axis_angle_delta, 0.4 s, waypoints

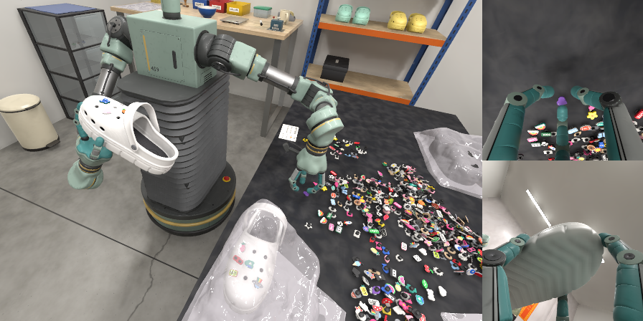R 472 77 235, -17 47 86, 87 -33 35, 117, tips 0 -65 148, 58 33 148, -59 34 148. L 249 609 31, 0 0 -100, -97 -24 0, 32, tips 0 24 147, 21 -12 146, -20 -12 147. Camera 847 579 583, -73 -24 -64, -36 93 7

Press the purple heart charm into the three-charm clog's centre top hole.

right position: 0.0 0.0 0.1; rotation: 0.71 -0.65 -0.27 0.3; gripper: 10.2; thumb: -0.1 3.5 -0.2; index: -3.5 -2.0 -0.2; middle: 4.5 -2.9 -0.6
left position: 0.7 2.2 2.7; rotation: -0.11 0.67 -0.73 0.1; gripper: 3.2; thumb: 0.0 0.1 0.0; index: 0.0 0.0 0.0; middle: 0.0 0.0 0.0
